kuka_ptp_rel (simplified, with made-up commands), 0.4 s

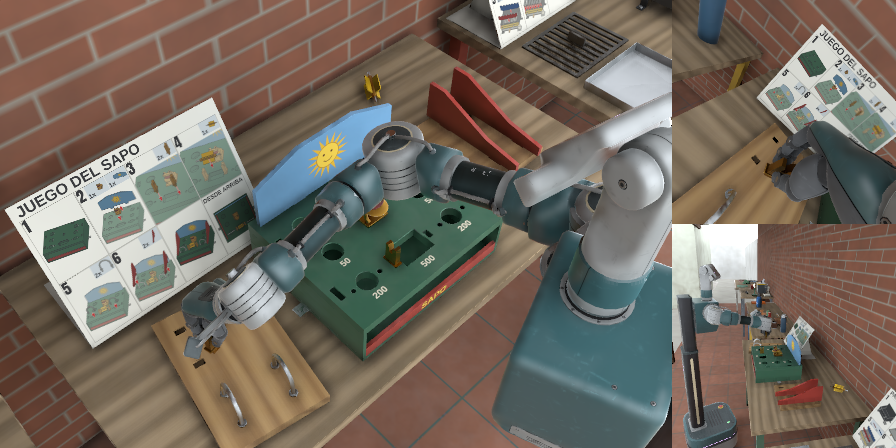R joints 78 12 -91 92 41 -88 93, 571 89 130, 0 0 -100, 98 -18 0, 7, tips 15 34 124, 24 55 126, 7 57 125, -10 43 56, -22 41 51. Torso joints 685. Base. Camera 90 528 1152, 31 -56 -77, -88 -47 -1

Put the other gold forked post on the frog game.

PTP_REL {A1 2.86, A2 6.61, A3 1.97, A4 11.68, A5 3.72, A6 3.66, A7 -10.68}
GRIP(0.0)
